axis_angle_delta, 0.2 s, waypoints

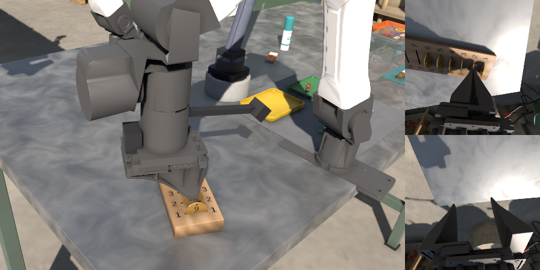R 399 -295 979, -7 1 -100, -3 100 1, 75. L 341 218 899, 0 0 -100, 52 85 0, 0. Camera 666 494 1264, -65 -54 -53, -67 73 8

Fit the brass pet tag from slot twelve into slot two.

right position: 0.0 0.0 0.0
left position: 0.0 0.0 0.0; gripper: 1.6
